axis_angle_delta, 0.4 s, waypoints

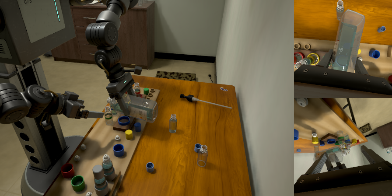R 389 -178 122, 33 75 -57, -91 41 0, 110. L 517 -102 101, 35 -3 -94, -10 -100 0, 59. Base. Camera 794 -728 590, -26 79 -55, 95 31 -2

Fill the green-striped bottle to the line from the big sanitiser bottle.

right position: 0.0 -1.1 0.0; rotation: 0.18 -0.33 0.93 0.1
left position: 0.0 -1.8 0.3; rotation: -0.79 0.43 -0.43 0.1; gripper: 5.3
base: 0.0 0.0 0.0
